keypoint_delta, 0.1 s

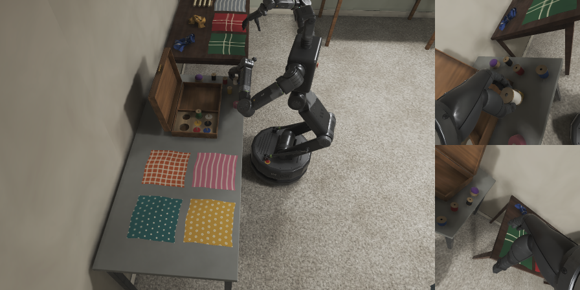R 230 1214 2047, 0 100 -1, -99 0 17, 96, tips 15 -12 123, 21 106 124, 4 106 125, -13 107 122, -28 104 102. L 106 1399 1702, 0 100 -1, 71 0 -70, 28, tips 15 -24 124, 24 -68 125, 6 -66 125, -10 -42 56, -22 -42 51. Base. Camera 2336, -1 78 62, 100 2 0

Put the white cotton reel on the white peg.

R500500500500500499500499499 L477500468491500510511500490t502476493i498513496m500511495r500500500l501501501 B500500500
